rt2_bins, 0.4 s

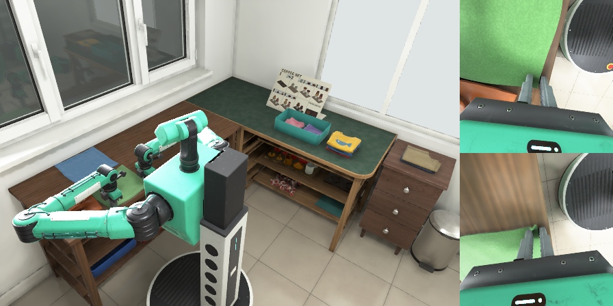R 431 -107 775, 4 0 -100, -99 11 -4, 13. L 447 105 775, 3 -1 -100, -99 10 -4, 14. Base. Camera -588 786 1963, 41 -69 -60, -84 -54 5

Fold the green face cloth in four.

0 131 127 127 127 128 128 244 132 128 128 127 127 128 237 128 128 128
